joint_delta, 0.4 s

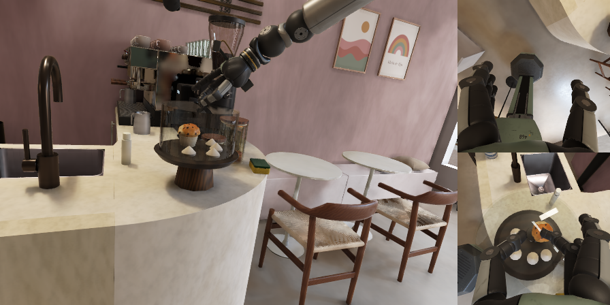R joints -22 130 -19 90 9 31 -170, 621 -535 244, 62 29 -73, 55 -82 14, 21, tips 0 -20 144, 23 80 144, 0 18 146, -23 80 144. L joints 146 -8 -118 77 -69 62 -98, 479 -80 396, 0 0 -100, 0 -100 0, 126, tips 0 76 145, 23 -74 147, 0 -74 147, -23 -74 147. Torso joints 729. Camera 285 124 322, 33 -90 -28, -92 -38 13

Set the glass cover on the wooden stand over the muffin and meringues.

R497500502500500499500539t500474500i500522486m500514501r500522486 L500499499499500501499500
